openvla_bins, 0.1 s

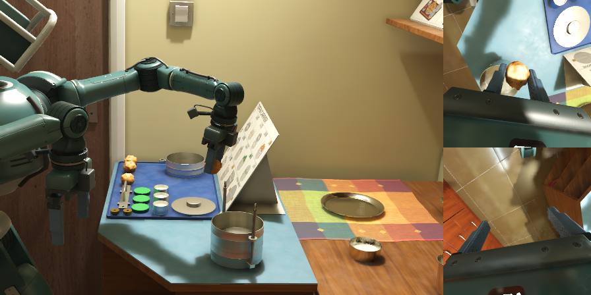R -289 148 1196, -4 95 31, 18 -30 94, 110. L -25 50 1679, -21 90 38, 43 -26 87, 40. Base. Camera 797, 5 -95 -31

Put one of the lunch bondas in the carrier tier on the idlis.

128 128 128 128 128 128 255 136 134 117 128 125 128 90 128 128 128
